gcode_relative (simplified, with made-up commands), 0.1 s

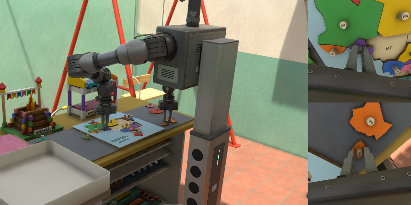R 262 -155 39, 0 0 -100, -65 -76 1, 21. L 438 187 47, 2 -2 -100, -46 -89 1, 11. Base. Camera -889 1477 798, 58 -75 -31, -78 -63 7

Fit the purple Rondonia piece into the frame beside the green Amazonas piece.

T1 G91 G1 X-0.3 Y-0.2 Z-1.8
T2 G91 G1 X0.1 Y0.0 Z-1.3 A0.0 B0.0 C0.0 S0.2
